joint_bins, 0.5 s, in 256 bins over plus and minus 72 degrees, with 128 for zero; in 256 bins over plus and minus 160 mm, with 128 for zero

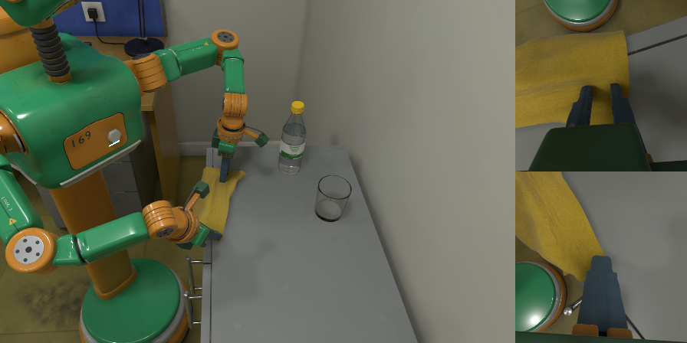R joints 62 13 -73 84 -101 64 -30, 366 100 17, -2 59 -81, 100 4 1, 0. L joints 110 87 -123 132 89 -80 -104, 236 259 15, -10 -7 -99, -53 85 -1, 20. Torso joints 726. Camera 761 -264 738, -45 57 -69, 76 65 5

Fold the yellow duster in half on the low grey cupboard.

128 128 128 128 128 128 128 0 128 128 128 128 128 128 128 64 128
